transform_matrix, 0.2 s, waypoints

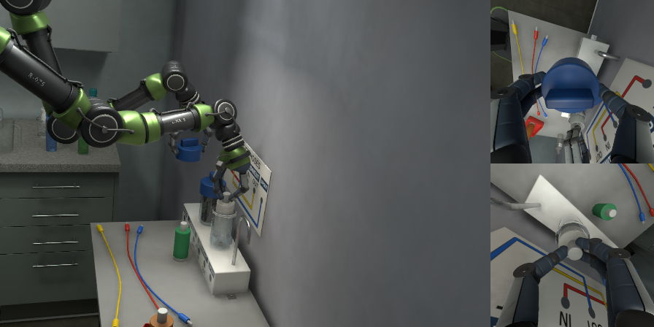R 678 65 242, -5 4 -100, -86 51 7, 10, tips 0 -13 143, 12 13 145, -12 15 145. L 559 247 305, 0 0 -100, 92 39 0, 71, tips 0 43 145, 12 -45 146, -12 -46 146. Base. Camera 541 -1306 881, 12 92 -36, 99 -7 13
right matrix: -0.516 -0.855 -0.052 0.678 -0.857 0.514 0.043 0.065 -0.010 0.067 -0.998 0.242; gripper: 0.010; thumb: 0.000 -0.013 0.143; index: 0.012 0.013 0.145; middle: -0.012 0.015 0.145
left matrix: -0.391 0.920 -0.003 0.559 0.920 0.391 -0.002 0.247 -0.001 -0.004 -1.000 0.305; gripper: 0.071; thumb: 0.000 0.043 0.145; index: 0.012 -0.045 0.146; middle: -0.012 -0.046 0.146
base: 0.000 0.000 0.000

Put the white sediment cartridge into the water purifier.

right matrix: -0.517 -0.854 -0.058 0.676 -0.856 0.515 0.039 0.064 -0.003 0.070 -0.998 0.232; gripper: 0.000; thumb: 0.000 0.010 0.132; index: 0.012 -0.009 0.135; middle: -0.012 -0.010 0.134
left matrix: -0.391 0.920 -0.004 0.560 0.920 0.391 -0.002 0.247 0.000 -0.005 -1.000 0.305; gripper: 0.056; thumb: 0.000 0.008 0.136; index: 0.012 -0.017 0.142; middle: -0.012 -0.017 0.142
